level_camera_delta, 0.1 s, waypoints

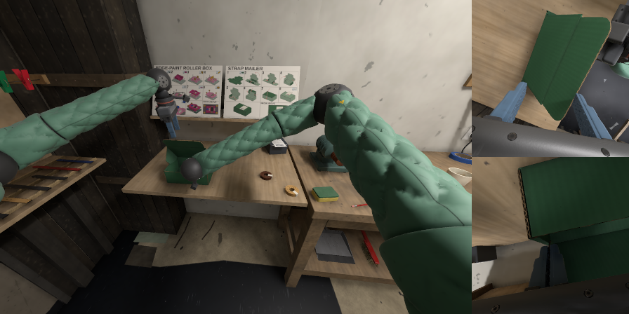R -143 445 653, 7 49 87, -100 1 8, 2. L -276 274 674, 8 99 7, 9 6 -99, 69. Base. Head -8 31. Camera 540, 0 52 85, 100 0 0

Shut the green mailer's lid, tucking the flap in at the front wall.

R500500500500501500501 L520510510497509504500 B500500500 E501500
